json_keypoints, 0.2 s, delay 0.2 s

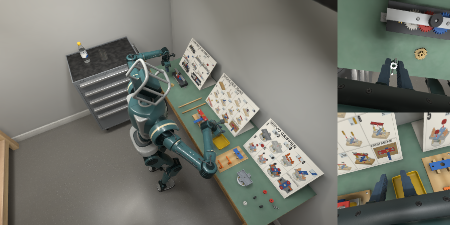R 469 -254 143, 70 -1 -72, -2 -100 -1, 30. L 401 538 115, 1 0 -100, -10 -100 0, 15. Base. Camera -142 -837 1427, 21 56 -80, 90 -43 -6
{"right": {"points": [384.8, -252.9, 228.7, 469.0, -228.8, 142.9, 468.2, -278.4, 142.5]}, "left": {"points": [399.6, 538.0, 235.1, 399.2, 521.0, 115.1, 402.6, 555.6, 115.2]}, "base": [0.0, 0.0, 0.000]}

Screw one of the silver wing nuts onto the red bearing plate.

{"left": {"points": [425.8, 424.4, 249.0, 425.2, 413.9, 129.1, 426.8, 433.8, 129.0]}, "base": [-0.2, -0.1, 0.000]}
